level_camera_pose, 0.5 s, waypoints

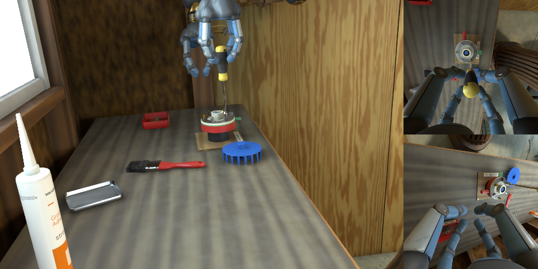R -25 238 1417, 3 90 -43, -65 -31 -69, 30, tips 0 -25 179, 24 0 179, 0 25 179, -25 0 179. L 46 158 1168, 0 100 0, 63 0 78, 42, tips 0 31 179, 31 0 179, 0 -31 178, -31 0 179. Base. Camera 1383, -3 32 95, 100 9 0
R494559604503590457435469431030t500500500i500500500m500500500r500500500 L511539542500600500563500578042t500500500i500500500m500500500r500500500 B500500500

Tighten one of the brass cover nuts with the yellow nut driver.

Rt500501500 L511539542500600500519500598024t500490497i486500496m500513497r513500496
